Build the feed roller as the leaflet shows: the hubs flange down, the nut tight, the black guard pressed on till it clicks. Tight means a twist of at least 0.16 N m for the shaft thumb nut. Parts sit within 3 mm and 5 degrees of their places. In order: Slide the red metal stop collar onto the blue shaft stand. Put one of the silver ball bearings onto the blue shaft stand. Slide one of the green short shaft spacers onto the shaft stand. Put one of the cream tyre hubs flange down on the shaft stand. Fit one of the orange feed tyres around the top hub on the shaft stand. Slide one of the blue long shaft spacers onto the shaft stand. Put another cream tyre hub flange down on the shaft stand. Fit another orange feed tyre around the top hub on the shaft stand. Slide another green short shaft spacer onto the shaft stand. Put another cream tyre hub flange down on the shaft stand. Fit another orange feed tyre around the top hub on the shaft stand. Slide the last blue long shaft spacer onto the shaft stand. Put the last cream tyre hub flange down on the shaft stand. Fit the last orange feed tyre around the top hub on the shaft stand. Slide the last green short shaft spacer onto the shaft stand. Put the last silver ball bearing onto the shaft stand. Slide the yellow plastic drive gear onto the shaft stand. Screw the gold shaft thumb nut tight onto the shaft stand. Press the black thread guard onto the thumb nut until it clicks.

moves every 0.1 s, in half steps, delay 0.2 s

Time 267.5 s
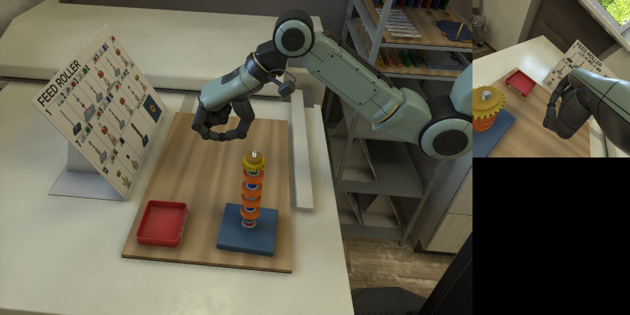C539 R499615411499600501400499503002t522540628i525569630m508554576r486551567e605599402

R544440427
R541448430t503509496r500501500
R538462433
R527488451
R512516476
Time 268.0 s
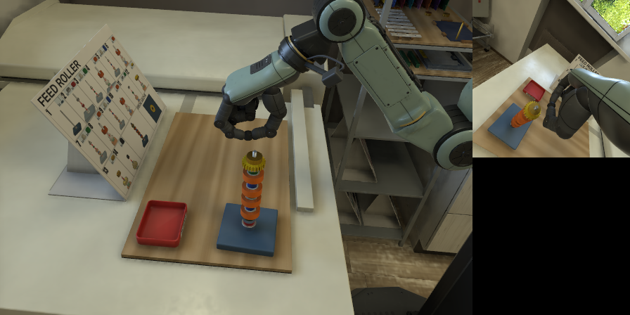C539 R513600391499600501400499503003t523540628i525569630m508554576r486552567e607600396

R502520492
R500510500
hold
hold
R496502499
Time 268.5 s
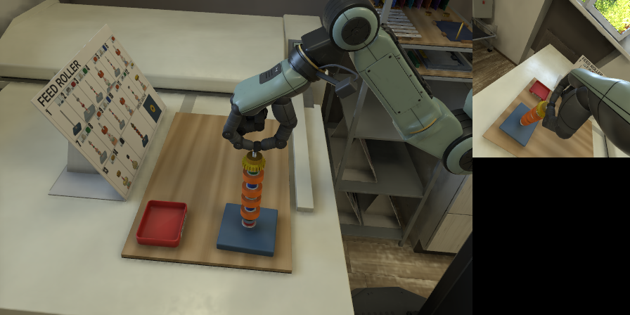C539 R514603389500600500400500502003t524540628i525569630m508554576r486552567e610600396

R494504499
R496506499
R500508500
R502508500
R500508500
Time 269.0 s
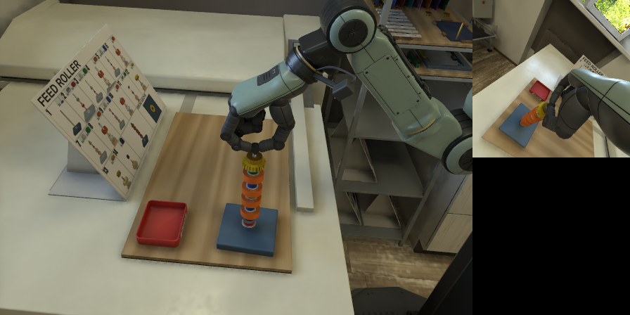C539 R513605389500600500400500502003t524540628i525569630m508554576r486552567e610601396

R500508500
R500510500
hold
Rt501508498
R500506502
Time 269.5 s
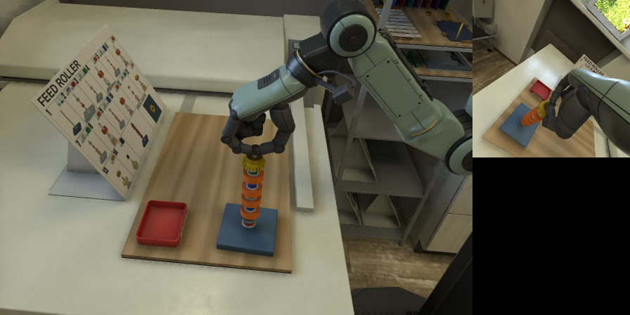C539 R513606389500600500400500502002t524540627i525569630m508554576r486552567e611601396

hold
Rt501511497i501490495
Rt501514494i502487493
Rt501515494
R500508502i503487493
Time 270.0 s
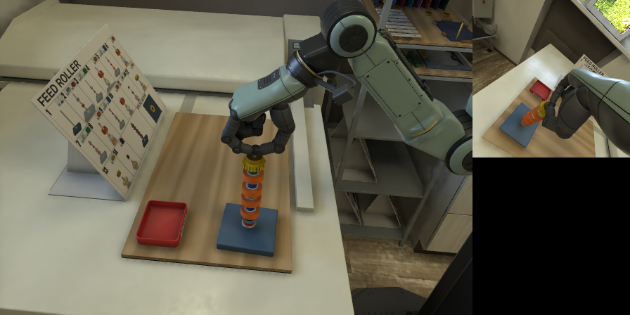C539 R513606389500600500400500502002t523540628i525568629m508554576r486552567e611601396

R500510502
R498510500
R500506498
R500506498t505515494i499486493
R500508498
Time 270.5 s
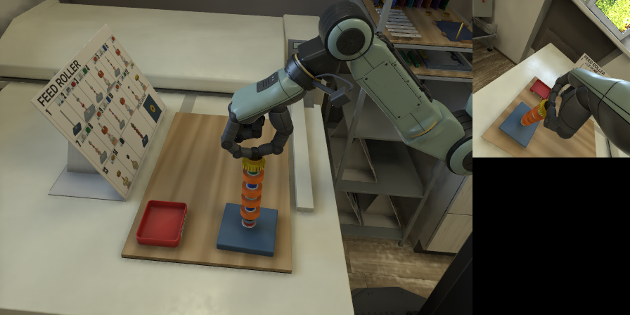C539 R513607389500600500400500502001t521541628i529568629m508554576r486552567e612601396

R500508498
R499510498t506514494i494487492
hold
hold
Rt506514494i502488494
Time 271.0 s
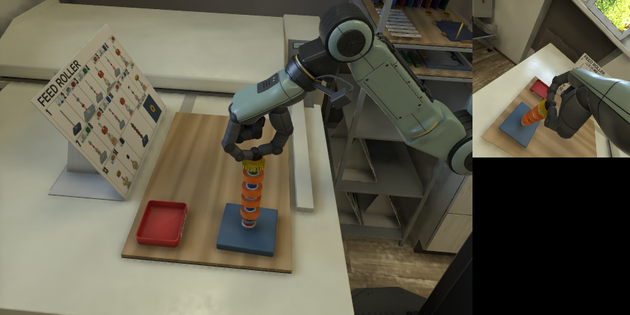C539 R513608389500600500400500502000t522542627i525567629m508554576r486552567e613601396

Ri502489495
hold
R500510498t504514494i501488494
R500512498
hold
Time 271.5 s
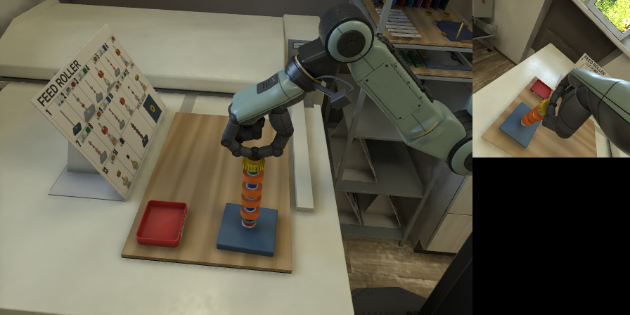C539 R513608389500600500400500502001t524541628i525568629m508554576r486552567e613601396

hold
R500508498
R500504498t503511496i502491496
Rt501504499i501496499
Rt500499500i500499500
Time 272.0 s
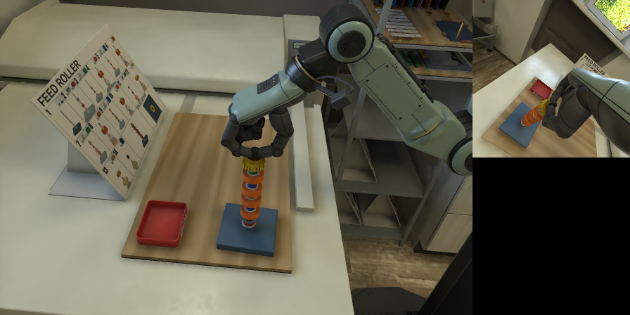C539 R513608389500600500400500502001t524541628i525568629m508554576r486552567e613601396

Ri499500500
Rt500499500i500501500
Ri500501500
Rt501497500i500503500
Rt500496501i499504500
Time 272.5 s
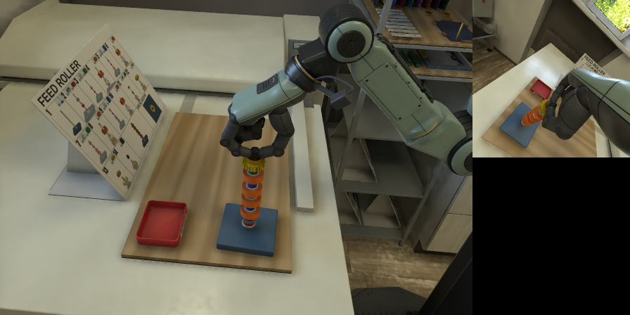C539 R513608389500600500400500502004t524539627i525570629m508554576r486552567e612601396

hold
Rt500497501
R500502500
R502498500t501497501
R502494500
Rm500500501r500500501
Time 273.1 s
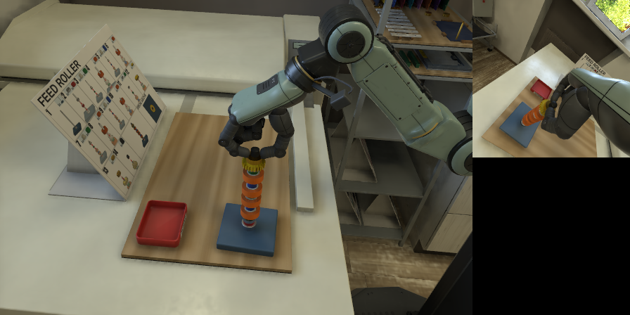C539 R513608389500600500400500502009t524536627i524573628m508554576r486552567e612601396

Rt499501500i500502501m500499506r500498505
Rt498501501i500501502m500498514r500496512
Rt498504501i500497502
Rt499505500
Ri500495500
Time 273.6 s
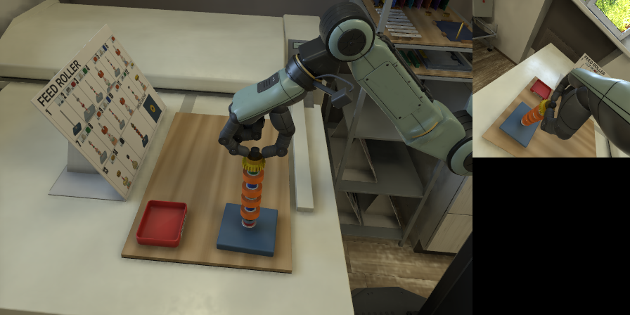C539 R513607389500600500400500502009t523535629i524575630m508552586r486549576e612601396

Rt500503500i501495500
R500500500t500498500i500499500
Rt500504498i501495497m500500498r500501499
R500500500t501510494i502490493m500499496r500500496
Rt502515492i503486491
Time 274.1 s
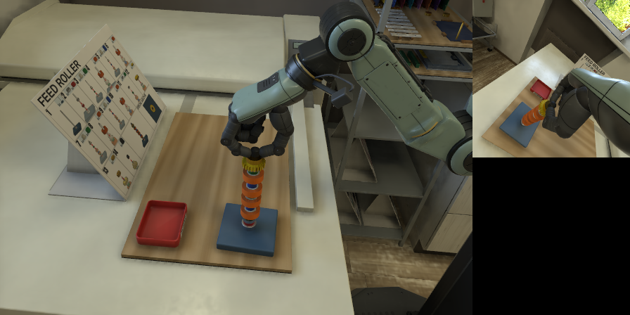C539 R513607389500600500400500502004t522538629i524570631m508552590r486548579e612601396

Ri503488493m500500496r500500496
Rt502514495i503487494m500500496r500500497
Rm500500496r500500497
Rm500500496r500501497
Ri497486493m500500496r500501497
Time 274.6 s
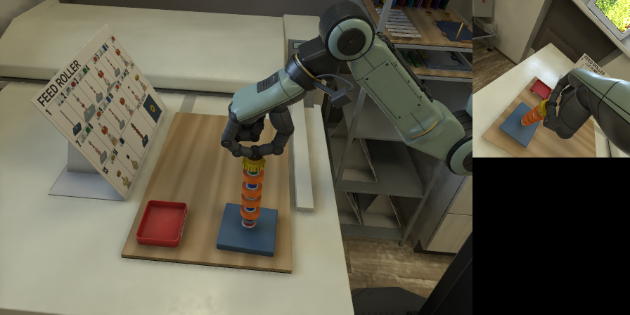C539 R513607389500600500400500502000t522542626i529568630m508552584r486548574e612601396

hold
R500502500t505512495i499486492m500500497r500501497
R500504500
R500504500m500501498r500501498
R500504500t503513494m500501498r500501498
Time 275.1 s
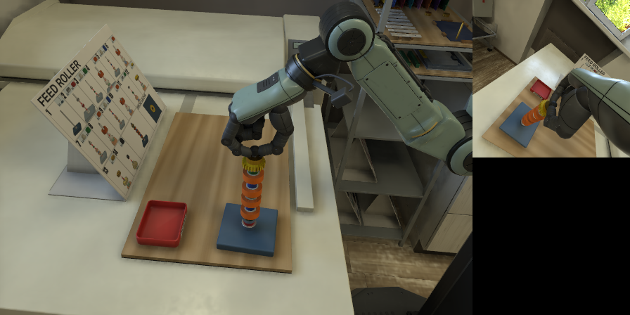C539 R513607389500600500400500502000t522542627i529568630m508552578r486550569e612601396

R500506498
R500508498
R500510498
R500510498
R500510498t505513494m500501500r500501500
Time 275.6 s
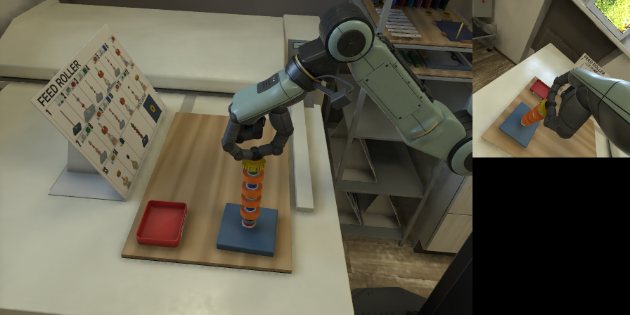C539 R513608389500600500400500502000t522542627i531567629m508553576r486551567e613601396

hold
R500510498
hold
hold
R500512498t506514494i497487493
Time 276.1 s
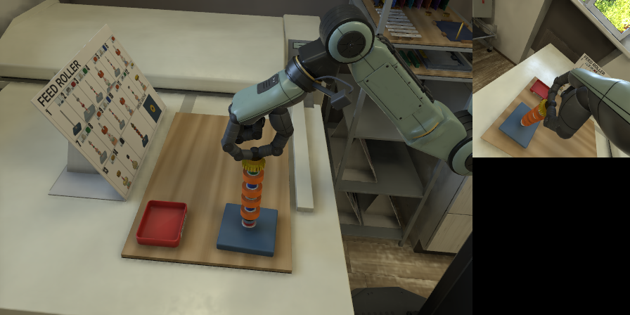C539 R513608389499600500400499502000t522541627i531567629m508554576r486552567e613601396

R500514498
hold
R501514496
Rt506514494i496486492
hold
Rt506513494i497487493
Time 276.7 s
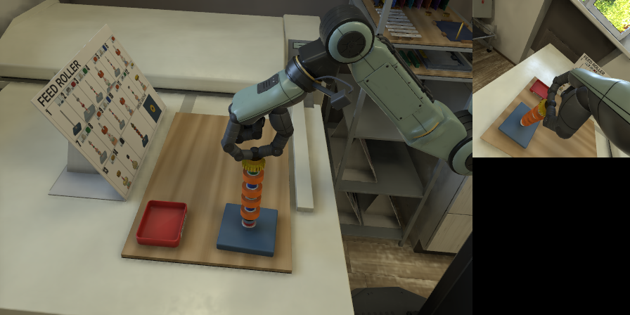C539 R513608389499600500400499502000t523541627i531567629m508554576r486552567e613601396

R500510500t506512495i498489495
R500504500t504509497i500491497
Rt499504499i502497499
Rt497500500i503500500
hold
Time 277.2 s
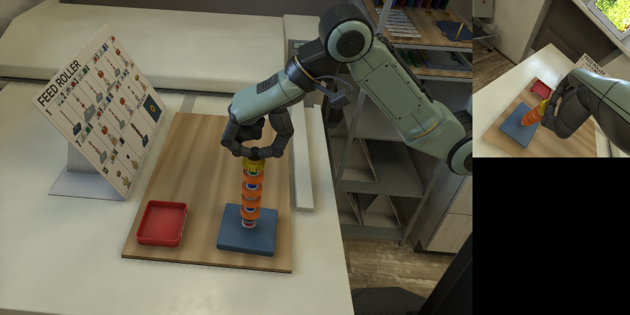C539 R513608389500600500400500502002t526540628i526568629m508554576r486552567e612601396

Rt499500499i501500499
Rt500499500i501500500
Rt500497500i501502500
Ri501503500
hold
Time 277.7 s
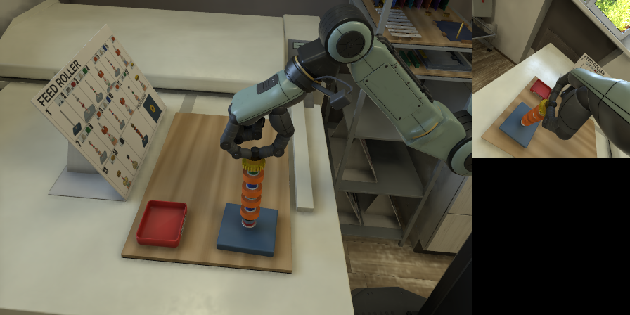C539 R513608389500600500400500502004t523538627i528569628m508554576r486552567e613601396

Ri500503501
R500502498
R502498500
R500492500i499501501
R500488500i499500501
R500486500t500501501i498502501m500499505r500498505
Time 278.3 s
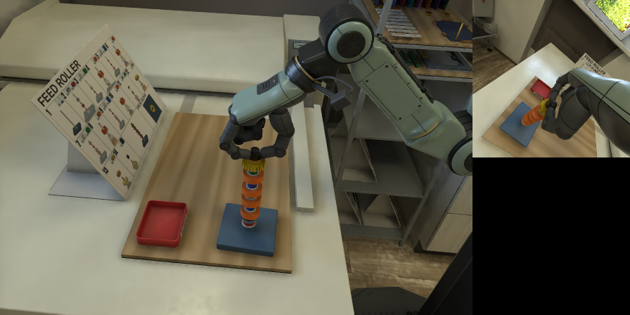C539 R513608389500600500400500502007t523536627i529572629m508554576r486552567e612601396

Rt499501501i498502501m500500507r500499506
Ri498503501m500500507r500499506
Ri497502501m500500507r500499506
Rm500499506r500499506
Rt500501500i499499500m499499505r500498506
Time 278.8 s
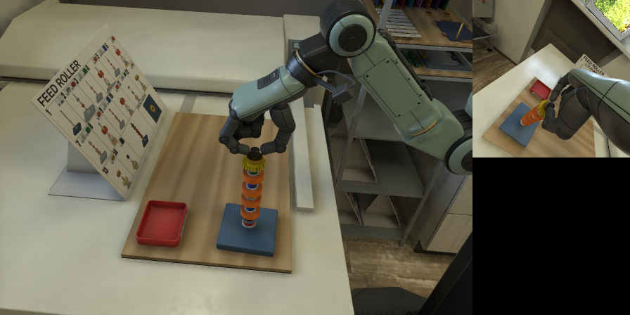C539 R513606389500600500400500502008t522537628i525575630m508553584r486550574e611601396

Rt500505500i500495500r500499503
hold
R500502500i500495500m500500501
Rt500499500i500498499
Rt500504498i501495497m500500498r500500498
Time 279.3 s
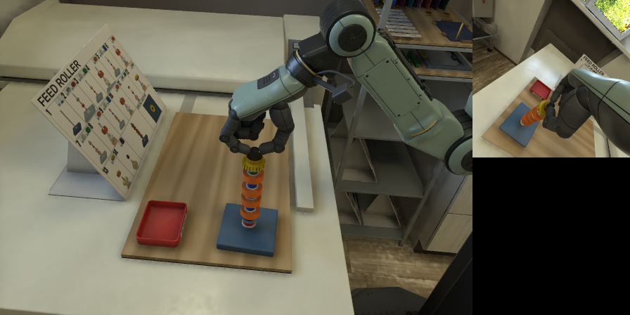C539 R513606389500600500400500502002t522540629i524572631m508552589r486548580e611601396

Rt501508496i502491495m500500496r500500496
Rt501510495i502490495
Rt502511495i502490495m500500496r500500496
Rm500500496r500500497
Rr500500497
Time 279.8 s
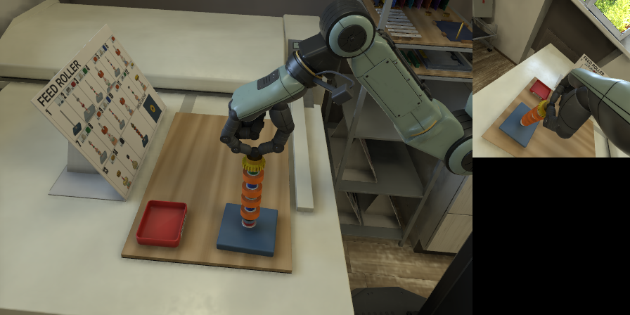C539 R513606389500600500400500502001t522541627i525570630m508552586r486549576e611601396

Rt501510496i502489495m500500496r500501497
R500502500
R500504498m501500496r500501497
R500506498
Rm500501497r500501497
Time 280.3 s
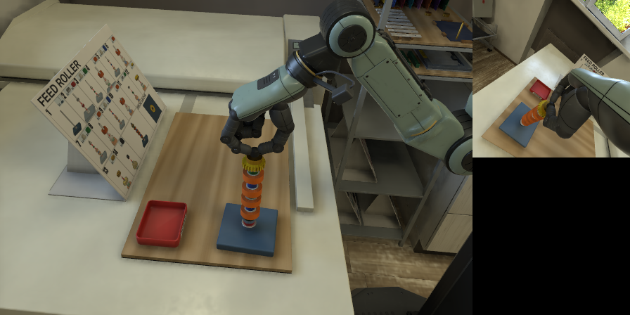C539 R513606389500600500400500502001t522541627i525570630m508552580r486550571e611601396

hold
hold
R500508500m500501499r500501499
R500510500
R500512500
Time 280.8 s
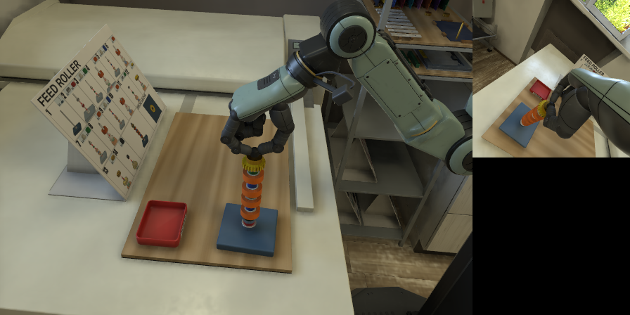C539 R513606389500600500400500502001t522541627i525570630m508554576r486551568e612601396

R500514500
R500514498
R500514498
hold
R500514498
hold
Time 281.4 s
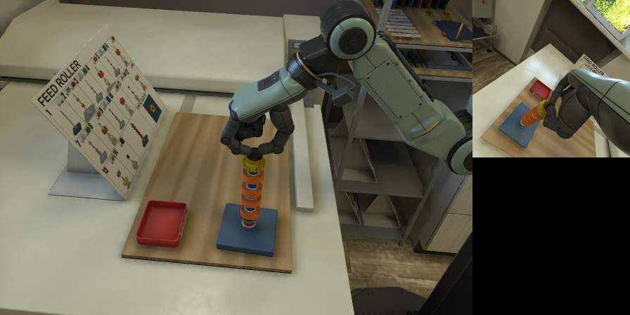C539 R513607389499600500400499502002t522541627i525570630m508554576r486551568e612601396

hold
R500510498t501505499i500495498
R500506498t500500501i500499500
Rt500499500i500501500
R500502500
R502486500t500499500i500501500
R501466502t500499500i500501500
R505446512t500495501i500505500m500500501r500500501
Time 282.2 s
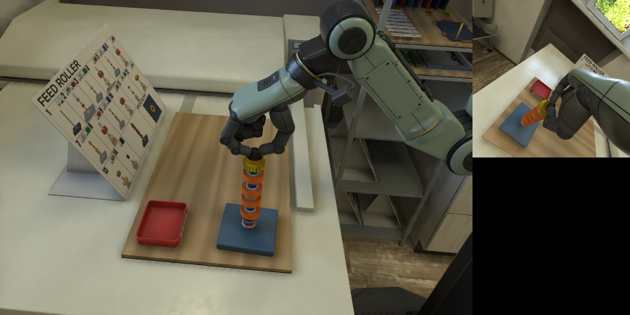C539 R513606389500600500400500502004t522540627i525572630m508554576r486551568e611601396

R512436526t501492501i499509500m500499506r500498505
R520446544t500494501i498508500m500498509r500499506
R524462558m500498509r500499506
R520476551m500500507r500499506
R514486535t500499500m500501505r500499506
